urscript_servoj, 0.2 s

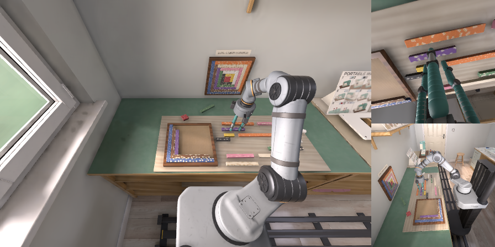R joints 60 -58 37 94 -15 58 -50, 537 -149 853, -1 1 -100, 52 -85 -1, 48. Torso joints 690. Base. Head 0 50. Camera 16 168 1519, 64 0 -77, 0 -100 0
servoj([1.0436, -1.0041, 0.6474, 1.6387, -0.2547, 1.0074, -0.8650])
rq_move(159)
set_torso([0.690])
set_base([0.000, 0.000, 0.0000])
set_head([0.0005, 0.8811])

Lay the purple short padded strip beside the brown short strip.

servoj([1.0431, -0.9997, 0.6511, 1.6359, -0.2534, 1.0059, -0.8604])
